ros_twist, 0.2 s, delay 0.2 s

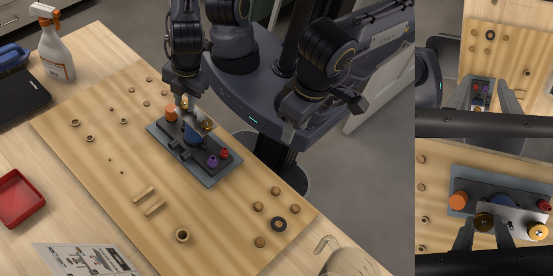R 380 -31 163, 0 1 -100, -29 96 1, 29. L 367 283 354, -1 0 -100, 100 8 -1, 42. Base. Camera 873 507 1014, -44 -39 -81, -73 68 6

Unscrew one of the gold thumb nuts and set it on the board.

right_twist: {linear: {x: -0.001, y: 0.002, z: 0.001}, angular: {x: -0.01, y: -0.02, z: 2.17}}
right_gripper: {position: 0.019}
left_twist: {linear: {x: 0.000, y: 0.000, z: 0.000}, angular: {x: 0.00, y: 0.00, z: 0.00}}
left_gripper: {position: 0.042}
cmd_vel: {linear: {x: 0.000, y: 0.000}, angular: {z: 0.00}}
